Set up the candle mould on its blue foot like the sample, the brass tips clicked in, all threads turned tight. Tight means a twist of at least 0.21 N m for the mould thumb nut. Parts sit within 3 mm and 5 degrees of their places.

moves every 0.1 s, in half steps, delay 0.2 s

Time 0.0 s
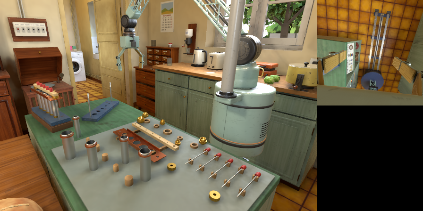C520 R446559611500600500575500566176e517397558

hold
R500486500
R500466500
R500452500
R500454500
R500468500
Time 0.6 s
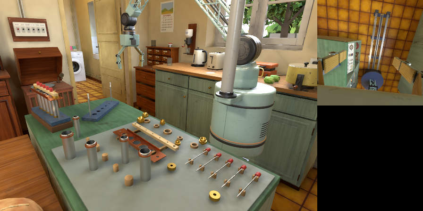C520 R446552611500600500575500566176e519394556

hold
hold
R500502500
hold
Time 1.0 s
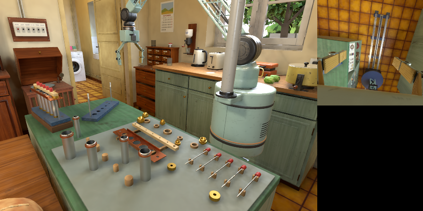C520 R446549611500600500575500566176e521392555

hold
B501500503
B502500507
B503500512
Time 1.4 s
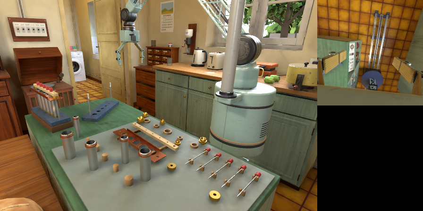C520 R445549611500600500575500566176e520392555

B505500517
B507500522
B509500527
B510499531
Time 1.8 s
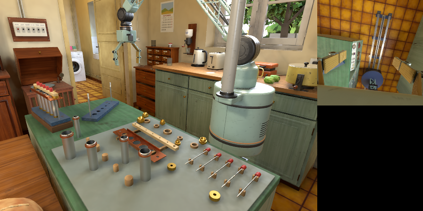C520 R437549603500600500571500571176e516392552

B512499535
B515499540
B518498545
B521497549
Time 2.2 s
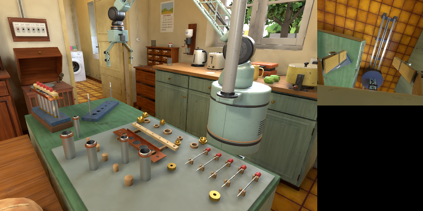C520 R422549587500600500563500578176e506392546

B523495553
B526494557
B530493560
B533490564
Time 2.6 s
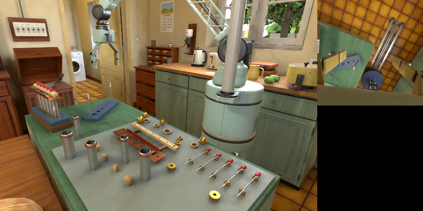C520 R405549568500600500552500586176e492392537

B535486567
B538484570
B541481573
B543476576
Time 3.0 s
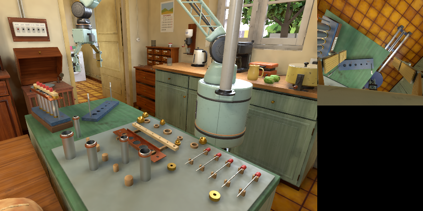C520 R384549540500600501534499594176e476392527

B545472579
B547468581
B547462583
B547457584
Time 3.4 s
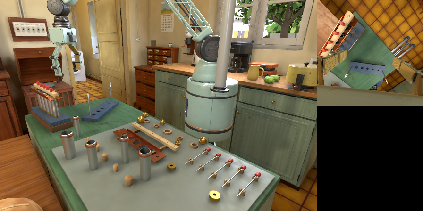C520 R367549509500600501511499599176e460392517

B546453586
B545449587
B543444589
B539440589
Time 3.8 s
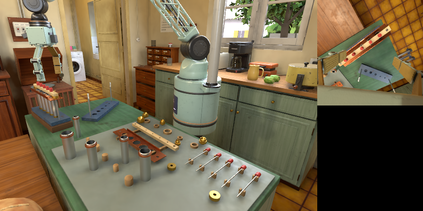C520 R360549479500600501486499599176e448393509

B536437590
B532435589
B528432589
B523432588
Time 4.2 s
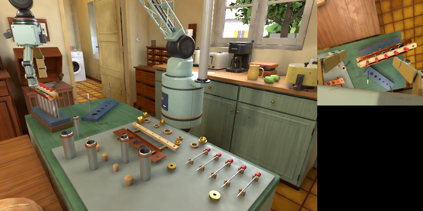C520 R364549452500600501461499592176e441393505

B518431589
B513432588
B508434586
B503436584
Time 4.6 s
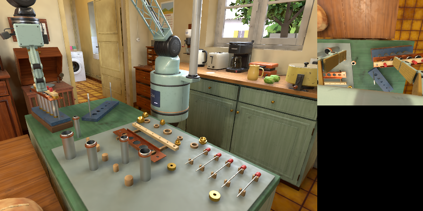C520 R381549435500600501438499578176e441393506

B500438583
B497442581
B493446579
B490450577
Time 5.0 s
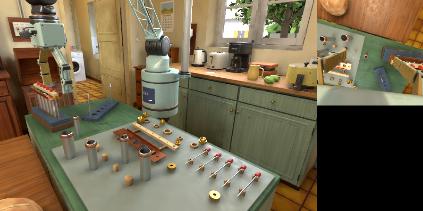C520 R405549426499600501421499561176e447393510

B488453575
B487458571
B486463568
B486467565
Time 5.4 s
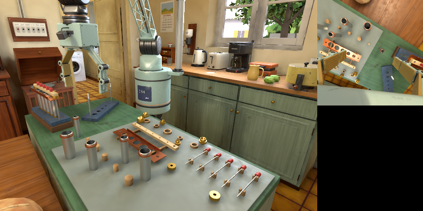C520 R435549426499600500409499542176e457393517

B486471561
B485475557
B486478554
B488481550
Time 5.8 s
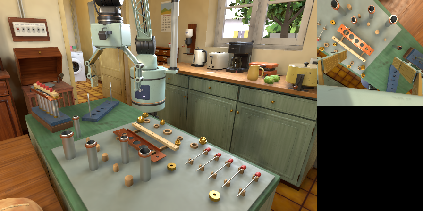C520 R463549431499600500403499525176e468392524

B489484546
B490487541
B491490537
B492492532
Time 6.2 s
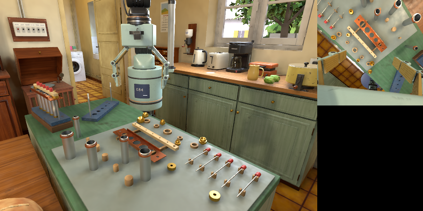C520 R486549438499600500401499511176e478392531

B493493528
B494494523
B496496518
B497497513
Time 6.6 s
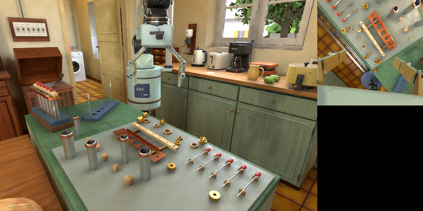C520 R502549444499600500400499502176e485392535

B498498509
hold
hold
hold
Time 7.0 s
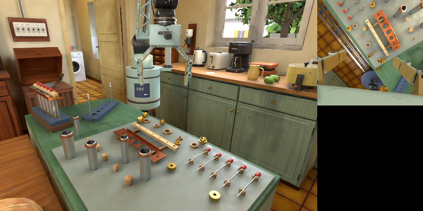C520 R506549445500600500400500500176e487392537

hold
hold
R500502500
R500512500e500512500
R500528500e500528500
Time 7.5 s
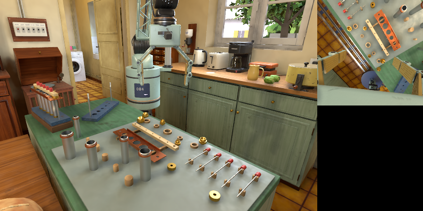C520 R506549445500600500400500500176e487392537

R500542500e500542500
R500552500e501548498
R500554500e502548496
R500548500e501544498
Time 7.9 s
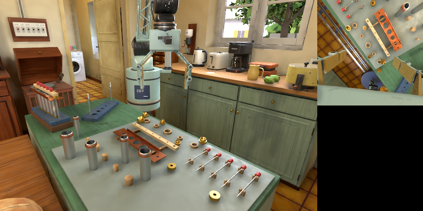C520 R506556445500600500400500500176e487400536

R500542500e500542500
R500540500e499542502
R500542500e499542502
R500540500e500542500
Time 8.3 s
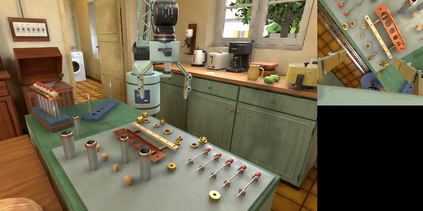C520 R506566445500600500400500500176e487410536

R500540500e500540500
R500540500e500540500
R500534500e501538503
R500524500e500532506
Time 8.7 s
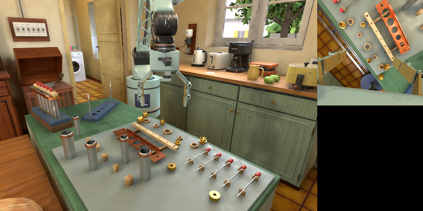C520 R506575445500600500400500500176e487418536

hold
hold
hold
hold
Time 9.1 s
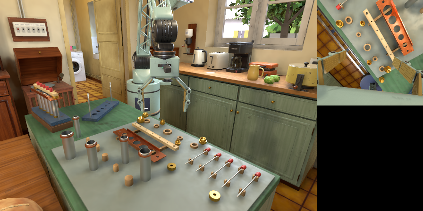C520 R506579445500600500400500500176e487422537

hold
R525504482500502500460
R552508463500506500460
R576512447500508500460
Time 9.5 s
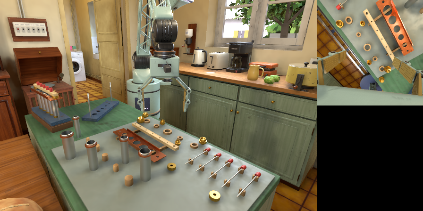C520 R506579445500600500400500500176e488423536

R586512438500508500460
R593514432500510500460
R595516431498510499460
R595512431496510498460
